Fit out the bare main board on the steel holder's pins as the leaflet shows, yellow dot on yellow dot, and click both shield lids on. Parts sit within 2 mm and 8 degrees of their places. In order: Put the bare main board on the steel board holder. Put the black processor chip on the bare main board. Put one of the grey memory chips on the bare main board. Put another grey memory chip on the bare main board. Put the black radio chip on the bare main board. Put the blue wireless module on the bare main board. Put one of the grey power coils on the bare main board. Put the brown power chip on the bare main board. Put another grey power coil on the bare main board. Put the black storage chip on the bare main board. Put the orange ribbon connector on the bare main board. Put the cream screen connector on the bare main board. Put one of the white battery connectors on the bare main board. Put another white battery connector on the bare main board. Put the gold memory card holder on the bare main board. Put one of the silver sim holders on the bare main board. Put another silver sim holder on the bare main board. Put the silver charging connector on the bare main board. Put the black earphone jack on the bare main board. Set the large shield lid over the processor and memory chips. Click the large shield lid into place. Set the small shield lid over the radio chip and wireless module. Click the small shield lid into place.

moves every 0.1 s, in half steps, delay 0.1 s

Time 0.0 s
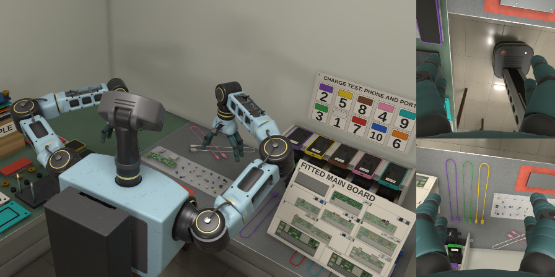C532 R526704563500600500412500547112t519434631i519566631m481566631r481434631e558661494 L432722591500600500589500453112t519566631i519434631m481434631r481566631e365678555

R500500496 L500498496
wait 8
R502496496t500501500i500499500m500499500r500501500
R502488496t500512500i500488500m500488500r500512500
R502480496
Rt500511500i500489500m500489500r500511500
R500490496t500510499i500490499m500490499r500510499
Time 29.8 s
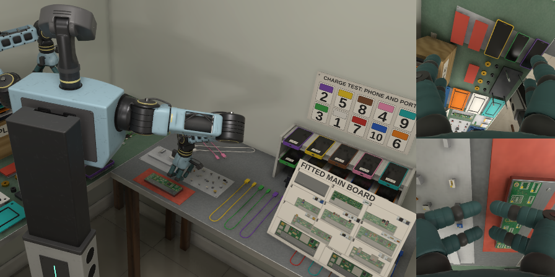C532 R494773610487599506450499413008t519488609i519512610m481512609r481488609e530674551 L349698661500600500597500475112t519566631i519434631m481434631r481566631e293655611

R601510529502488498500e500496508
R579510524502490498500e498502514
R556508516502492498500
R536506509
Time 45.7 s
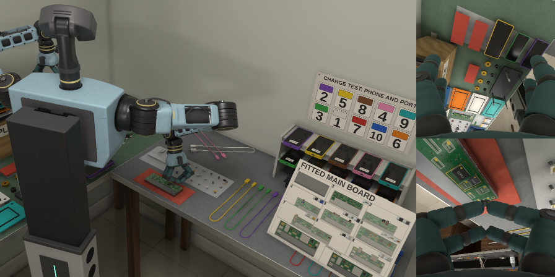C532 R489769594519592466588500548002t519491609i519509609m481508609r481493609e524675571 L349698661500600500597500475112t519566631i519434631m481434631r481566631e293655611

R484500500500454500500
R484502500500456500500
R486502500500458500500
R490502500500464500500
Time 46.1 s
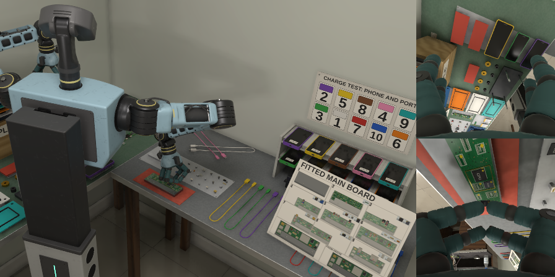C532 R486769594528592472572500570002t519491609i519509609m481508609r481493609e523675574 L349698661500600500597500475112t519566631i519434631m481434631r481566631e293655611

R492500500500470502500
R496500500500480502500
R498500498500488500500
R498500498500494500500
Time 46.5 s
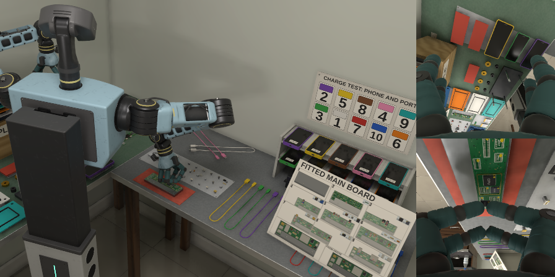C532 R485770595531592477559500581002t519491609i519509609m481508609r481493609e522675575 L349698661500600500597500475112t519566631i519434631m481434631r481566631e293655611

hold
hold
R500500498
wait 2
R502508496
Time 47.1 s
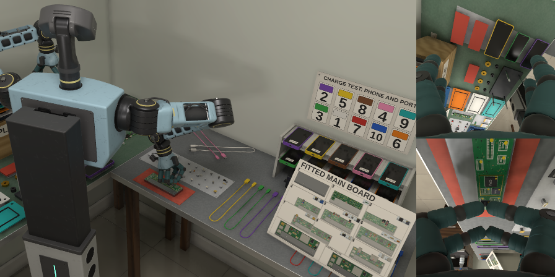C532 R485770595532592477558500582002t519491609i519509609m481508609r481493609e522675576 L349698661500600500597500475112t519566631i519434631m481434631r481566631e293655611

R504516496
R502522496
R502520498
R500516498
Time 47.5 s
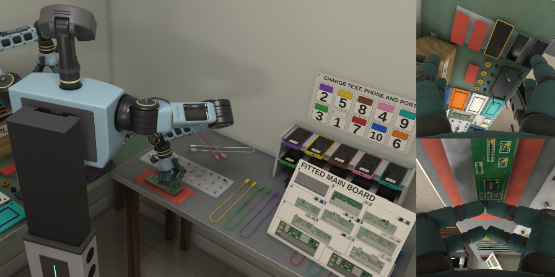C532 R485773594532592477558500582002t519491609i519509609m481508609r481493609e521677576 L349698661500600500597500475112t519566631i519434631m481434631r481566631e293655611

R500510498
R500506498
Rt500499500i500501500m500501500r500499500
hold
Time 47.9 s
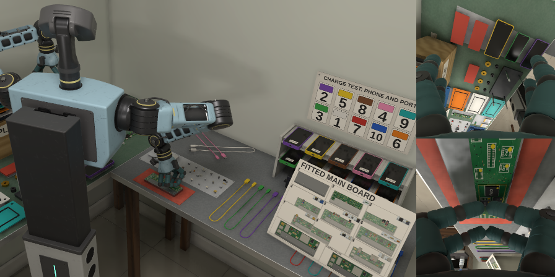C532 R485774594532592477558500582002t519491609i519509609m481508609r481492609e521678577 L349698661500600500597500475112t519566631i519434631m481434631r481566631e293655611

hold
Ri500501500m500502500r500498500
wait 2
R500494498
R502488500
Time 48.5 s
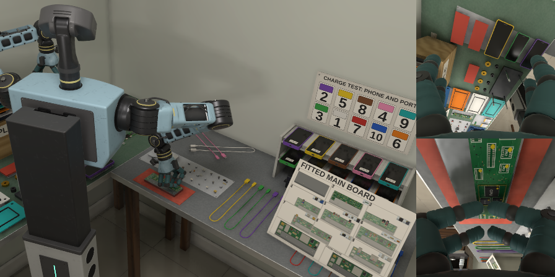C532 R485774594532592477558500582004t519490609i519510609m481510609r481490609e521678577 L349698661500600500597500475112t519566631i519434631m481434631r481566631e293655611

R510482504502500502500
R522480513504500504500
R543482525506502508500
R563484538508502510500
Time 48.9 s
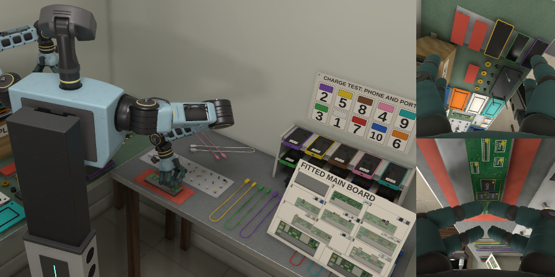C532 R487772596530593478558500582004t519490609i519510609m481510609r481490609e523675573 L349698661500600500597500475112t519566631i519434631m481434631r481566631e293655611

R585490552510504512500
R598494561510504512500
R608498567512504512500
R608502569512504512500
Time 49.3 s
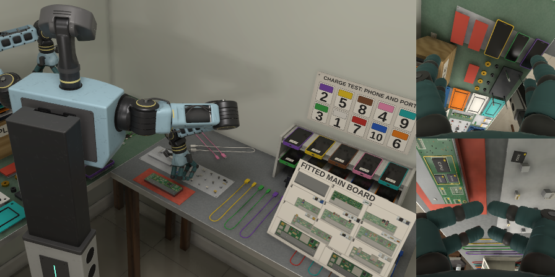C532 R501770605523596482560500580004t519490609i519510609m481510609r481490609e527672565 L349698661500600500597500475112t519566631i519434631m481434631r481566631e293655611

R606504567512504512500
R598508563510504512500
R583508554510504510500
R565508542510502508500
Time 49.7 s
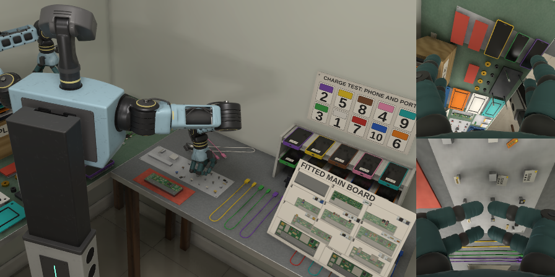C532 R518771616515598487561501579004t519490609i519510609m481510609r481490609e527672564 L349698661500600500597500475112t519566631i519434631m481434631r481566631e293655611

R543506527508502506500
R528504517506500504500
R514502508
hold
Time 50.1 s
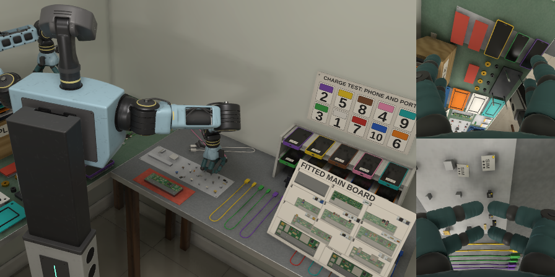C532 R526772621511599491562500578004t519490609i519510609m481510609r481490609e527673564 L349698661500600500597500475112t519566631i519434631m481434631r481566631e293655611

hold
hold
R500512498500494500500
R502522498500486500500
R502528500
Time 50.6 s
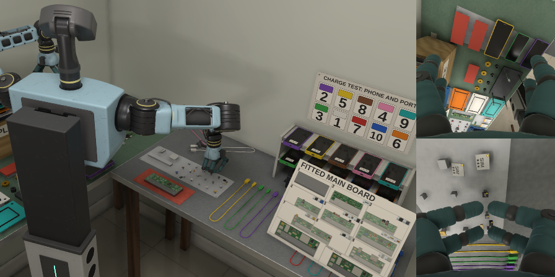C532 R526773622511599491561500579004t519490609i519510609m481510609r481490609e527674565 L349698661500600500597500475112t519566631i519434631m481434631r481566631e293655611

R500524500
R500518498
R498510498
R500504498
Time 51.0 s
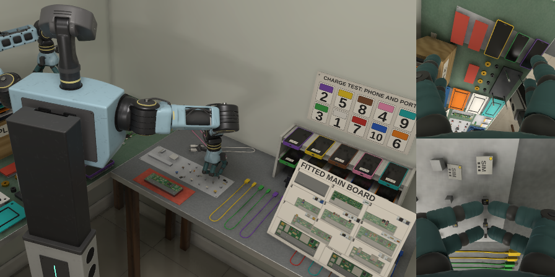C532 R527778622511599492557500582004t519490609i519510609m481510609r481490609e526675567 L349698661500600500597500475112t519566631i519434631m481434631r481566631e293655611

hold
hold
Rt500505500i500495500m500495500r500505500
hold
